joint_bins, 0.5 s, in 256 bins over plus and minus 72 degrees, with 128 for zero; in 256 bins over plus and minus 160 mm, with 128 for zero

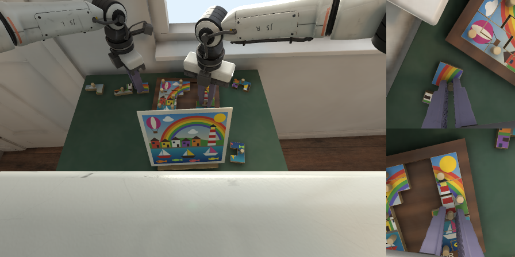R joints 92 12 -113 78 -83 69 87, 496 -43 39, 0 -1 -100, -39 -92 1, 18. L joints 87 26 -107 64 -84 72 -13, 572 200 25, -1 0 -100, -77 -64 1, 10. Torso joints 333. Base. Head 0 62. Camera 134 0 523, 47 0 -88, 0 -100 0

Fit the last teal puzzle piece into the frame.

134 131 130 135 130 132 130 36 133 129 129 133 129 132 130 0 128 128 128 128 128 128
